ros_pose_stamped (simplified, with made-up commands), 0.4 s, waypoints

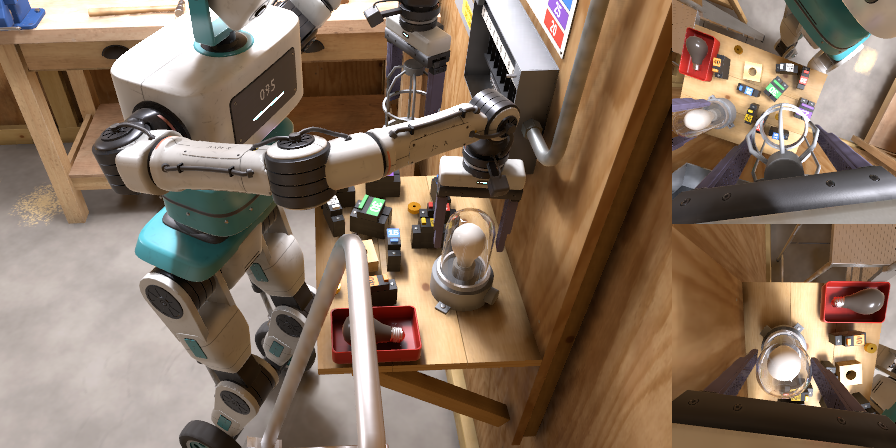R 534 9 127, 0 0 -100, -93 -37 0, 95. L 350 170 252, 0 0 -100, -85 53 0, 106. Base. Camera 699 -778 902, -35 64 -69, 89 46 -2
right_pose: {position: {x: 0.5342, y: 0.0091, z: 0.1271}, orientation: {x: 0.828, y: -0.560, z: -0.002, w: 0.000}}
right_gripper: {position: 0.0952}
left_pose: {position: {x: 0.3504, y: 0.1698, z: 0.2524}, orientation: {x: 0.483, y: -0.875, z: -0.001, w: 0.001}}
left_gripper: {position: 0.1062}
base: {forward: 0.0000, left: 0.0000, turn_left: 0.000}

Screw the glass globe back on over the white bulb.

right_pose: {position: {x: 0.5337, y: 0.0099, z: 0.1268}, orientation: {x: 0.927, y: -0.375, z: -0.002, w: 0.001}}
right_gripper: {position: 0.0732}
left_pose: {position: {x: 0.3503, y: 0.1698, z: 0.2527}, orientation: {x: 0.483, y: -0.875, z: 0.000, w: 0.001}}
left_gripper: {position: 0.0943}
base: {forward: -0.0002, left: 0.0000, turn_left: 0.000}
